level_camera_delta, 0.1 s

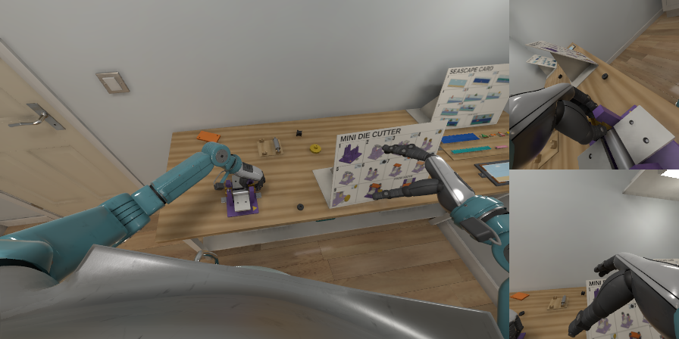R 294 342 234, -58 64 50, 35 -35 87, 96, tips 15 -12 123, 21 106 124, 4 106 125. L -9 613 349, 0 100 -1, -99 0 -13, 18, tips 16 -29 124, 24 -62 126, 7 -62 125. Base. Camera 1552, 0 82 58, 100 0 0

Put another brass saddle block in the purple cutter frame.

R500500500 L500503500500500500485t502470488i497519493m499513494 B500500500
